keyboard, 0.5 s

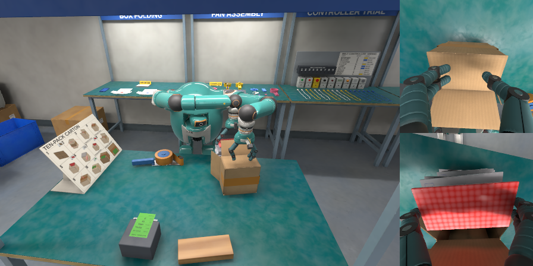R 176 586 998, 1 100 -7, 99 0 10, 126, tips 0 -89 137, 12 88 138, -12 87 138. L 193 560 819, 1 99 11, -100 2 -9, 58, tips 0 38 145, 12 -37 147, -12 -37 147. Base. Camera 765, -1 46 89, 100 1 0

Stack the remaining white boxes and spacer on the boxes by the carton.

R> d1 f24 s3 e1
